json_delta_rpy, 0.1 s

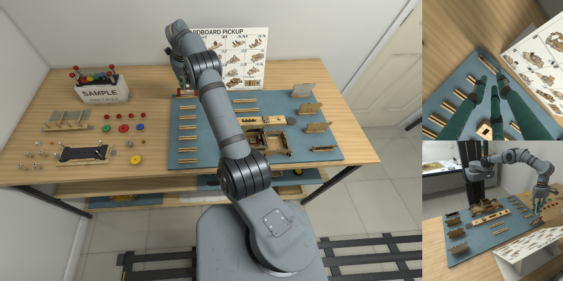R 753 234 121, 25 0 -97, 97 -4 25, 28. Base. Camera 10 165 774, 54 -3 -84, -6 -100 0

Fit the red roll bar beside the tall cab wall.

{"arm": {"position": {"x": 2.9, "y": 2.9, "z": -5.2}}}
